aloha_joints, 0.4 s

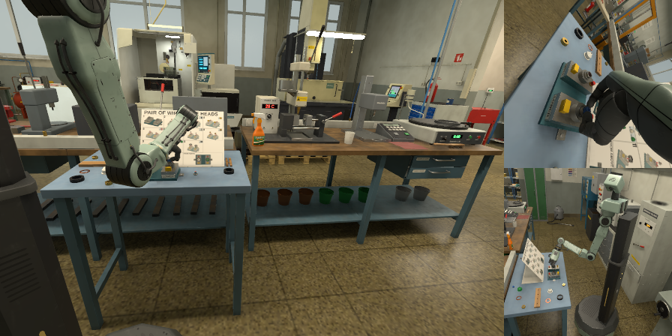R joints -22 8 106 39 -97 -92, 462 294 932, 30 16 -94, -47 88 0, 4, tips 22 39 128, 24 71 131, 8 53 81, -13 50 72. Torso joints 733. Base. Camera -128 -625 1320, 74 56 -37, 61 -79 5
[-0.385, 0.135, 1.858, 0.687, -1.692, -1.600, 0.03, 0.022, 0.039, 0.128, 0.024, 0.071, 0.131, 0.008, 0.053, 0.081, -0.013, 0.050, 0.072, 0.733, 0.000, 0.000, 0.000]

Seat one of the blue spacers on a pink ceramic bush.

[-0.385, 0.135, 1.857, 0.688, -1.691, -1.601, 0.13, 0.022, 0.032, 0.129, 0.023, 0.079, 0.131, 0.008, 0.053, 0.085, -0.013, 0.049, 0.075, 0.733, 0.000, 0.000, 0.000]
